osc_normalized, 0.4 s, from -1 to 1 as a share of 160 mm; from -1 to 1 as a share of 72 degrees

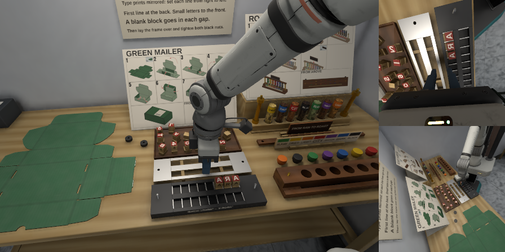R 486 -8 76, 0 0 -100, -77 64 0, 27. Base. Camera 225 261 521, 60 -49 -63, -64 -77 -1

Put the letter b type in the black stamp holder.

[0.680, 0.121, 0.003, -0.002, 0.003, -0.262, 0.51, 0.000, 0.000, 0.000]
